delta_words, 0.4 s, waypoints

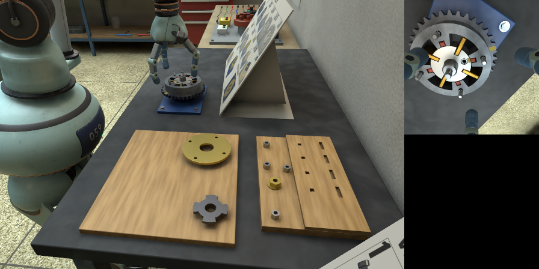R -91 294 741, -1 100 0, -99 -1 12, 104, tips 0 -60 146, 52 30 146, -51 30 147. Base. Camera 1246, -2 57 82, 100 3 0

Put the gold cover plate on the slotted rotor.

R right 9 up 19 near 26 cw 6 open 10t500495500i504503500m495503499 B500500500
